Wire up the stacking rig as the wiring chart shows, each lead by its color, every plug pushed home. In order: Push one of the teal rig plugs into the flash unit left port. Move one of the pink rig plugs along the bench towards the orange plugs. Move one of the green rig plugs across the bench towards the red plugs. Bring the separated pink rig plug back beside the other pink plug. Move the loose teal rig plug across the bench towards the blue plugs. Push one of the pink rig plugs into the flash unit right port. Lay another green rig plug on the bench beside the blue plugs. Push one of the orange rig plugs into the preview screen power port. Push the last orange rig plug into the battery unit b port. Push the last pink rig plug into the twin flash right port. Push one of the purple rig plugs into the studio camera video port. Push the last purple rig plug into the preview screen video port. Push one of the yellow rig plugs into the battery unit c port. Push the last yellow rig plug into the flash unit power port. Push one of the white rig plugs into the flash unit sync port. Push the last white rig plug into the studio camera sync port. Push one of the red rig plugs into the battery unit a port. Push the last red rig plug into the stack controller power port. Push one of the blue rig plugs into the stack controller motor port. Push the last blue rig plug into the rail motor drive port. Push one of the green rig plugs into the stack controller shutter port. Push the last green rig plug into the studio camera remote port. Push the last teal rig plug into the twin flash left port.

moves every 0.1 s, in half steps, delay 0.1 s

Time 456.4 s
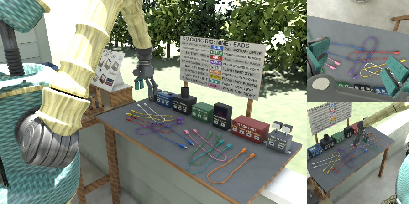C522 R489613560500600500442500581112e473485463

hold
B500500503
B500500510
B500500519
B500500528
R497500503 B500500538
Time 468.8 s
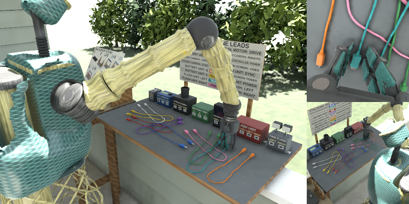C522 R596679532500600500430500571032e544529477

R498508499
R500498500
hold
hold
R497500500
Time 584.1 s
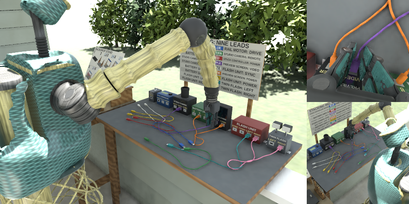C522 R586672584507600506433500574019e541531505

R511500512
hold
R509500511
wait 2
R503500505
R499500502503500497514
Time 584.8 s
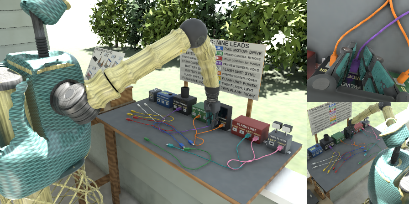C522 R586672584506600506433500574019e541531505

R497500500
hold
hold
R498494499
R494480495
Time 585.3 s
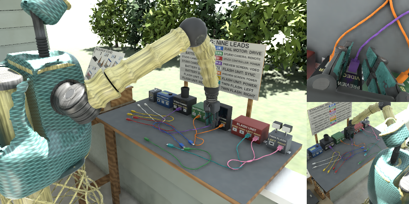C522 R586672584507600506433500574033e540530505

R485464490
R471462496500494500503
R458472506499486502503e492480485
R435484523499474502500e493486496
R416492536499462502500
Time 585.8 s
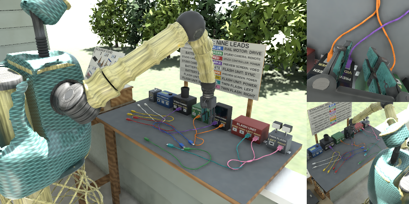C522 R577665585506600507425500566036e537524502

R397496549497452503500
R386498552497448503500
R383502555497446500500e486498535
R385502557497446500500
R386504555497446503500
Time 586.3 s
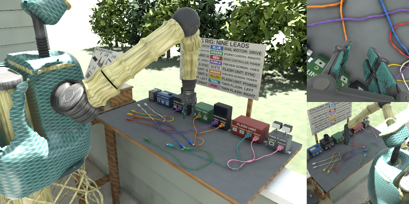C522 R547665599503600506403501523036e532521512

R386502555497446503500
R385504554499446502500e485508551
R383504555497446500500e483510554
R386502555497448500500e480514557
R385504557497446500500e477516560
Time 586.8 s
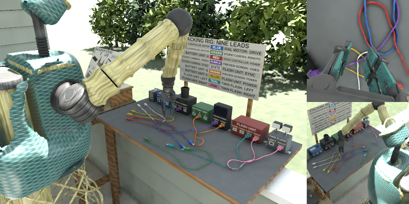C522 R515666614500600504404501472036e527523527

R386504555497446500500
R386502555499446502500
R386502555499448502500e468520565
R388504553498448499500e466524566
R389506552498448499500
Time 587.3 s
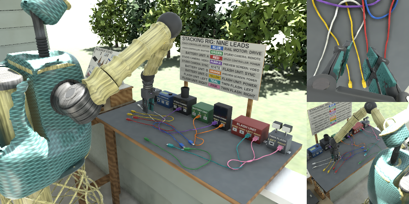C522 R484666629499600501430500429036e518528545

R395506552500452500500
R410504543500460500500
R426506534500466500500e469522545
R449508525500478500500e481520531
R467510517500488500500e486516522
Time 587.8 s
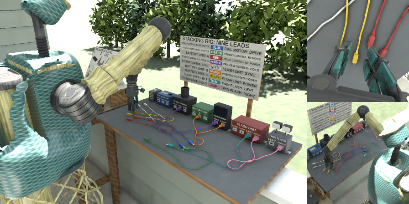C522 R462668639500600499459500409036e508534560

R483508507
hold
hold
hold
hold
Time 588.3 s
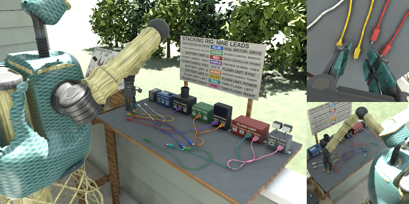C522 R460669640500600500461500408036e507535561

hold
hold
R501500498
hold
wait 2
R501514498500498500484
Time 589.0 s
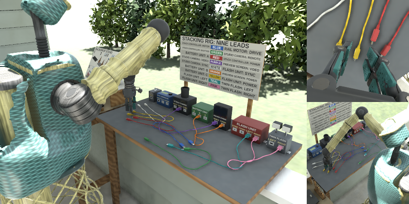C522 R460669640500600500461500408036e507534561

R501530498
R501532498
R500524500501500498500
R498520499
R498518499
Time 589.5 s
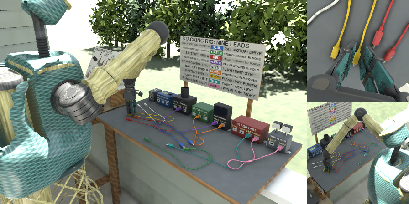C522 R460676640500600500461500408020e506538564

R500516500
R500514500e505512504
R500510500
hold
R500502500
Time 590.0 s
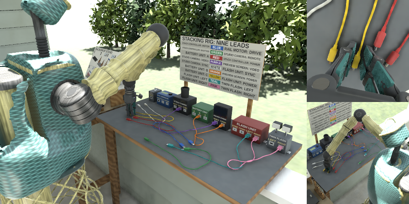C522 R460680640501600500462500408020e506540565

R498500499500500500480
hold
R500500500
hold
hold
hold
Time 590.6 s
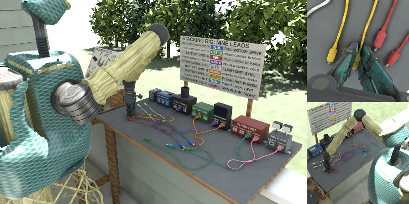C522 R460680640500600500462500408012e506540565

R500478500
R500456500
R501438498
R507436495500504500500e512466468
R529444485500516500500
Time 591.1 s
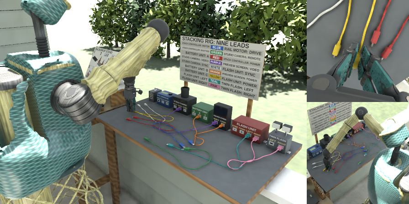C522 R461668640501600501460501408012e507533560

R553458472499530502500
R578462462499544502500
R594464452500554500500e535460429
R601468450500556500500
R605474448500558500500
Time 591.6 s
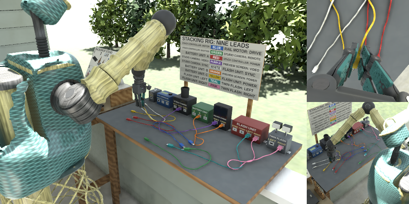C522 R482658629500600501426501432012e515522543

R607480447498558499500
R605482448498558499500e527476436
R605488448500560500500
R607498447500560500500
R607504447498558499500
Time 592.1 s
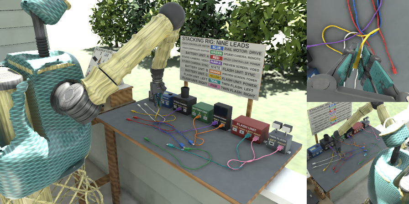C522 R512654614500600501402500482012e522516525

R605508448498558499500e520496456
R605514448498558499500e523504461
R607522447500560500500e520506467
R605528448500558500500e519510474
R603530451498556499500e520516480
